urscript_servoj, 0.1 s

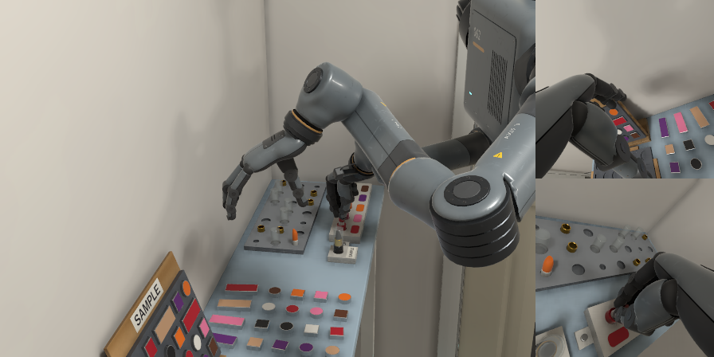R joints -29 18 -27 123 -33 -89 91, 333 -290 52, 1 0 -100, 40 -92 0, 0, tips 18 39 123, 24 52 123, 6 57 124, -13 42 57. L joints 49 54 -58 131 34 -90 79, 512 77 274, 0 0 -100, -100 0 0, 96, tips 17 13 122, 29 -106 123, 6 -107 125, -18 -107 121. Torso joints 823. Base. Camera 552 1168 821, -4 -91 -42, -100 6 -4
servoj([-0.5061, 0.3163, -0.4664, 2.1469, -0.5793, -1.5559, 1.5816]) # right
rq_move(255) # right
set_thumb([0.018, 0.039, 0.123]) # right
set_index([0.024, 0.052, 0.123]) # right
set_middle([0.006, 0.057, 0.124]) # right
set_ring([-0.013, 0.042, 0.057]) # right
servoj([0.8493, 0.9438, -1.0109, 2.2921, 0.5869, -1.5662, 1.3802]) # left
rq_move(0) # left
set_thumb([0.017, 0.013, 0.122]) # left
set_index([0.029, -0.106, 0.123]) # left
set_middle([0.006, -0.107, 0.125]) # left
set_ring([-0.018, -0.107, 0.121]) # left
set_torso([0.823])
set_base([0.000, 0.000, 0.0000])

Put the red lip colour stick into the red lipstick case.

servoj([-0.5055, 0.3150, -0.4620, 2.1456, -0.5675, -1.5582, 1.5740]) # right
set_thumb([0.018, 0.049, 0.120]) # right
set_index([0.024, 0.049, 0.122]) # right
set_middle([0.006, 0.051, 0.121]) # right
set_ring([-0.013, 0.041, 0.057]) # right
servoj([0.8547, 0.9387, -1.0107, 2.2866, 0.5908, -1.5692, 1.3785]) # left
set_torso([0.822])
set_base([0.000, 0.000, 0.0001])
